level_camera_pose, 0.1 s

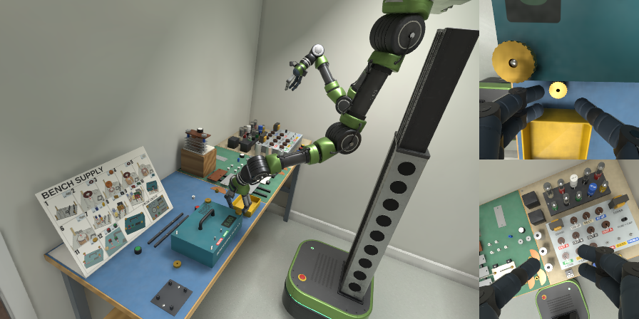R 327 313 1588, -31 93 20, 66 6 75, 42, tips 0 -30 145, 12 29 147, -12 29 146. L 51 698 896, 0 100 0, -87 0 49, 34, tips 0 26 146, 12 -25 147, -12 -25 147. Base. Camera 1556, 4 46 89, 100 -9 0
R582578647469593520566506575042t500500500i500500500m500500500 L513674474500600500413500549034t500500500i500500500m500500500 B500500500

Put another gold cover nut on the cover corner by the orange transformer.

L513681474500600500413500549034
